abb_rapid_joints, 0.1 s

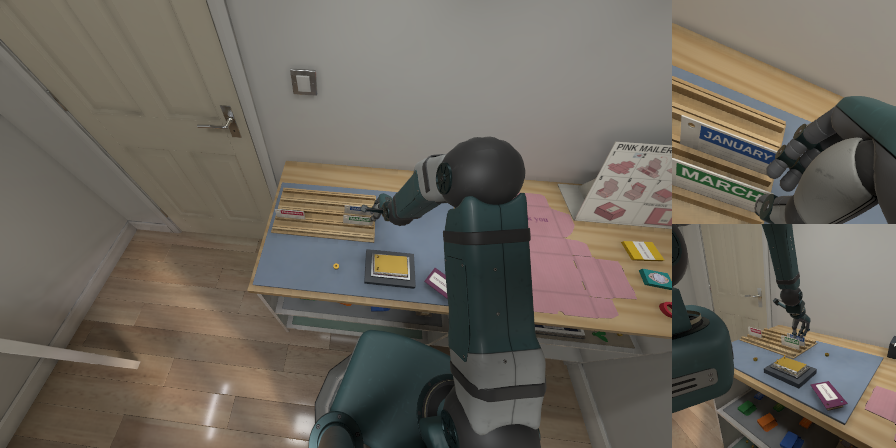R joints -31 48 110 -16 28, 535 319 105, -8 29 -95, 99 15 -4, 15, tips 16 32 124, 21 62 125, 4 62 125. Torso joints 756. Base. Head 26 57. Camera 3 204 874, 48 24 -84, 44 -90 0
MoveAbsJ [-30.9,48.0,110.0,-16.2,28.5], vmax, fine, tool0;
g_MoveTo 15.2;
Set_thumb [15.5,31.9,123.8];
Set_index [21.2,62.4,125.0];
Set_middle [4.2,61.9,125.2];
Set_torso [756.5];
Set_base [0.0,0.0,0.0];
Set_head [26.1,57.3];

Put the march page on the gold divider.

MoveAbsJ [-31.5,49.6,109.5,-19.9,29.0], vmax, fine, tool0;
Set_thumb [15.5,32.7,123.8];
Set_middle [4.3,61.2,125.2];
Set_base [-0.1,0.0,0.0];
Set_head [26.0,57.3];
